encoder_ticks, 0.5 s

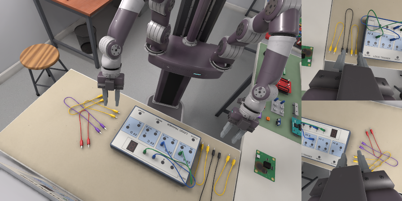R joints 21 8 24 100 27 30 -54, 488 -300 203, 41 8 -91, 21 -98 0, 35. L joints 7 25 -6 120 32 20 -51, 509 203 184, 42 -13 -90, -27 -96 1, 38. Torso joints 713. Base. Camera 844 -139 806, -56 -1 -83, -20 97 12
2287,2138,2316,3184,2351,2392,1435,35,2127,2338,1975,3413,2414,2271,1471,38,713,0,0,2048

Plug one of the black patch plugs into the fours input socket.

2288,2135,2317,3187,2352,2392,1433,35,2111,2547,1978,3232,2057,2479,1821,38,713,0,0,2048
